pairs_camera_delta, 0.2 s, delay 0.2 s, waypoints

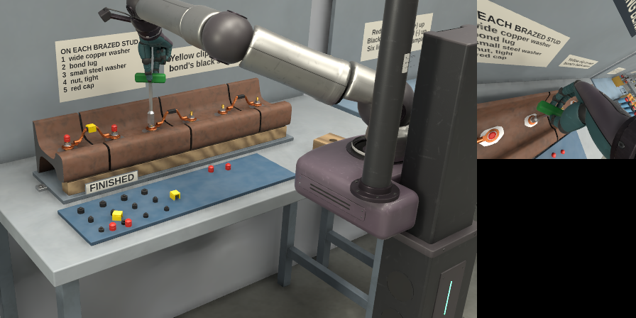R -231 -219 1661, -4 91 41, 11 -40 91, 14, tips 13 32 124, 24 60 124, 6 62 125, -10 43 56, -22 42 51. Base. Camera 1539, 4 -91 -41

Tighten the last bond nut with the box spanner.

position x=+1 y=-6 z=-2 rotation rx=+0.9 ry=-9.6 rz=-4.3 grip=-14 thumb thumb_x=+4 thumb_y=+29 thumb_z=-12 index index_x=-3 index_y=-14 index_z=-6 middle middle_x=-1 middle_y=-14 middle_z=-6 ring ring_x=+0 ring_y=+0 ring_z=+0 little little_x=+0 little_y=+0 little_z=+0 | base forward=-1 left=+0 turn_left=+0.0
